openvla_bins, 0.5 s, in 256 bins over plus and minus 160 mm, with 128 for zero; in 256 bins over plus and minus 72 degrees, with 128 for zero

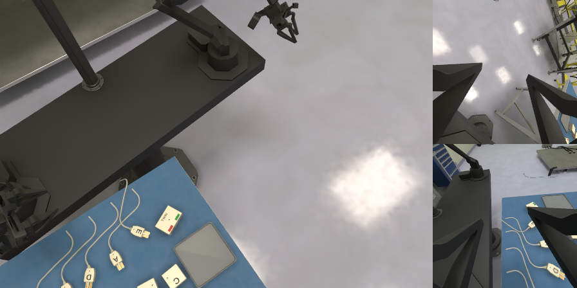R -436 152 877, 71 -28 64, 65 62 -45, 66. L 271 -376 1181, 60 70 40, -26 64 -72, 66. Camera 1127, -2 -41 -91

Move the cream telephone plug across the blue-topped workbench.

136 132 136 121 126 121 255 128 128 128 128 128 128 255
